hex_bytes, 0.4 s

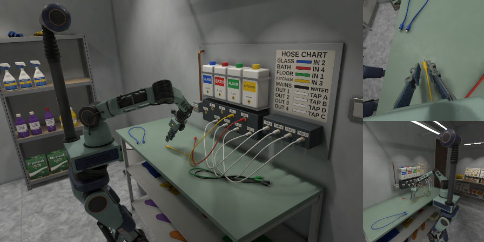R -118 623 1520, -42 82 39, 68 0 74, 23. Base. Camera 700, -2 32 95, 100 6 0

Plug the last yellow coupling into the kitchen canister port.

77080A9958018137DBD5E800800800
